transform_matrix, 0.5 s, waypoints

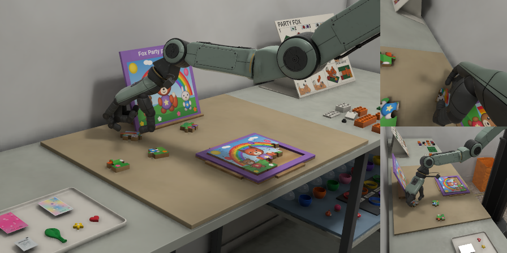R 827 -100 34, 0 0 -100, 97 22 0, 30, tips 22 23 129, 22 90 131, 8 52 90, -13 48 80. Base. Camera 236 1197 585, 29 -89 -35, -94 -33 6
matrix: -0.224 0.974 0.003 0.827 0.974 0.224 0.001 -0.100 0.000 0.004 -1.000 0.034; gripper: 0.030; thumb: 0.022 0.023 0.129; index: 0.022 0.090 0.131; middle: 0.008 0.052 0.090; ring: -0.013 0.048 0.080
base: 0.000 0.000 0.000

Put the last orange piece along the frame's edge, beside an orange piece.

matrix: -0.225 0.974 0.003 0.826 0.974 0.225 0.001 -0.100 0.000 0.003 -1.000 0.019; thumb: 0.022 0.022 0.130; middle: 0.008 0.053 0.089; ring: -0.013 0.049 0.079
